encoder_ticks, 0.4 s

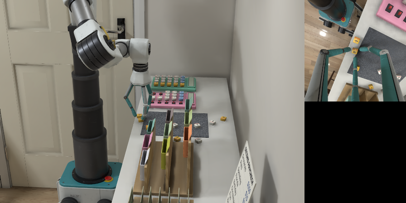R joints 42 58 -99 138 35 -77 94, 268 -171 32, -1 3 -100, 99 -11 -1, 34, tips 0 -24 200, 20 11 200, -20 12 200. Torso joints 487. Base. Camera 465 -1842 853, -8 91 -41, 100 9 0
2521,2711,927,3613,2451,1169,3113,34,0,-24,200,20,11,200,-20,12,200,487,0,0,2048

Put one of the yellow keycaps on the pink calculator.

2515,2703,927,3596,2452,1178,3114,34,0,-24,200,21,12,199,-20,12,200,487,0,0,2048
